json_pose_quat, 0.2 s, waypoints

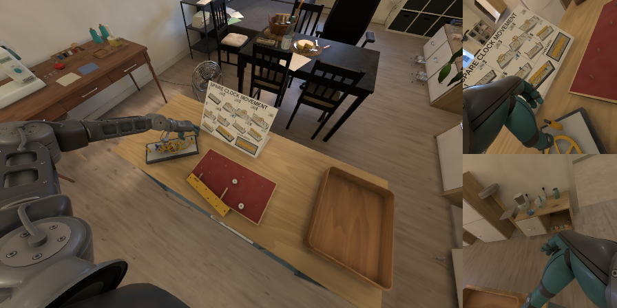R 255 -553 293, 78 25 -57, 9 -95 -29, 96, tips 15 -12 123, 21 106 124, 4 106 125, -13 107 122. L 509 537 105, 14 14 -98, -87 48 -6, 60, tips 15 -9 124, 24 -85 126, 6 -85 125, -10 -40 66. Base. Head 36 59. Camera 215 40 786, 42 31 -85, 59 -81 0
{"right": {"position": [0.255, -0.553, 0.293], "rotation": [0.151, -0.886, 0.022, -0.437], "gripper": 0.096, "thumb": [0.015, -0.012, 0.123], "index": [0.021, 0.106, 0.124], "middle": [0.004, 0.106, 0.125], "ring": [-0.013, 0.107, 0.122]}, "left": {"position": [0.509, 0.537, 0.105], "rotation": [0.096, -0.509, 0.855, 0.023], "gripper": 0.060, "thumb": [0.015, -0.009, 0.124], "index": [0.024, -0.085, 0.126], "middle": [0.006, -0.085, 0.125], "ring": [-0.010, -0.040, 0.066]}, "base": [0.000, 0.000, 0.000], "head": [0.629, 1.024]}

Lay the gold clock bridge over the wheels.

{"right": {"position": [0.254, -0.553, 0.293]}, "left": {"position": [0.498, 0.521, 0.116], "rotation": [0.084, -0.435, 0.896, 0.018], "thumb": [0.015, -0.010, 0.124]}, "head": [0.628, 1.024]}
